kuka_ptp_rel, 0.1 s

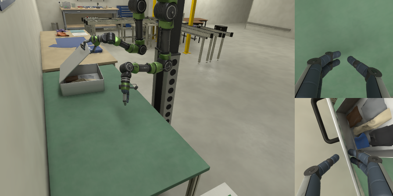R joints -14 -12 131 -55 -49 -134, 541 -241 359, 66 -30 -68, -62 29 -73, 24, tips 0 -20 145, 12 19 147, -12 22 147. L joints 9 -11 114 -31 -76 -129, 419 332 137, 0 0 -100, 50 87 0, 16, tips 0 17 146, 12 -16 147, -12 -16 147. Torso joints 758. Base. Camera 812 1345 817, -42 -75 -51, -88 46 4

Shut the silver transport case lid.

R: PTP_REL {A1 -0.85, A2 -2.21, A3 -0.91, A4 -4.44, A5 1.37, A6 5.20}
R: GRIP(22.9)
R: SET_middle({middle_x 0.0, middle_y -1.0, middle_z -0.5})
